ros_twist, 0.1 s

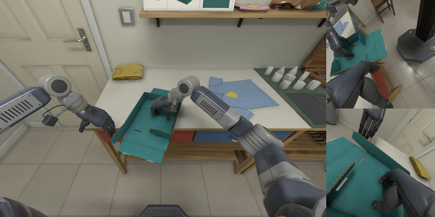R 536 9 819, -1 -3 -100, 37 93 -3, 52, tips 15 13 124, 21 80 126, 4 81 125, -12 81 122, -27 83 109. L 419 284 853, -1 31 -95, -3 95 31, 96, tips 15 12 123, 21 -105 124, 4 -106 126, -13 -107 122, -28 -103 103. Base. Head 0 46. Camera 112 1 1316, 70 0 -72, 0 -100 0

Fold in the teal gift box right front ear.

right_twist: {linear: {x: 0.000, y: 0.000, z: 0.000}, angular: {x: 0.00, y: 0.00, z: 0.00}}
right_gripper: {position: 0.052}
right_thumb: {thumb_x: 0.000, thumb_y: 0.000, thumb_z: 0.000}
right_index: {index_x: 0.000, index_y: 0.000, index_z: 0.000}
right_middle: {middle_x: 0.000, middle_y: 0.000, middle_z: 0.000}
right_ring: {ring_x: 0.000, ring_y: 0.000, ring_z: 0.000}
right_little: {little_x: 0.000, little_y: 0.000, little_z: 0.000}
left_twist: {linear: {x: -0.019, y: -0.031, z: -0.007}, angular: {x: 0.00, y: 0.00, z: 0.00}}
left_gripper: {position: 0.096}
left_thumb: {thumb_x: 0.000, thumb_y: 0.000, thumb_z: 0.000}
left_index: {index_x: 0.000, index_y: 0.000, index_z: 0.000}
left_middle: {middle_x: 0.000, middle_y: 0.000, middle_z: 0.000}
left_ring: {ring_x: 0.000, ring_y: 0.000, ring_z: 0.000}
left_little: {little_x: 0.000, little_y: 0.000, little_z: 0.000}
cmd_vel: {linear: {x: 0.000, y: 0.000}, angular: {z: 0.00}}
head: {pan: 0.00, tilt: 0.00}
